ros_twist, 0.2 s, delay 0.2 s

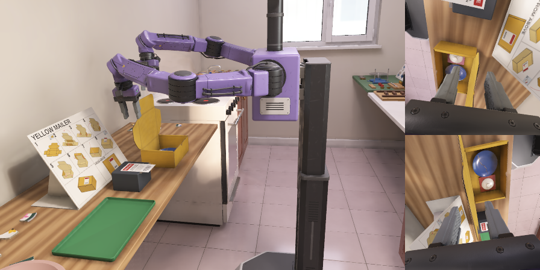R 614 -68 1164, -4 18 -98, -100 2 4, 43. L 610 157 1093, -4 -24 -97, 100 -4 -3, 44. Base. Camera 34 1479 1439, 20 -93 -30, -98 -20 -5

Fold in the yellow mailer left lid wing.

right_twist: {linear: {x: 0.000, y: 0.000, z: 0.000}, angular: {x: 0.00, y: 0.00, z: 0.00}}
right_gripper: {position: 0.043}
left_twist: {linear: {x: 0.000, y: 0.000, z: 0.000}, angular: {x: 0.00, y: 0.00, z: 0.00}}
left_gripper: {position: 0.044}
cmd_vel: {linear: {x: 0.000, y: 0.000}, angular: {z: 0.00}}
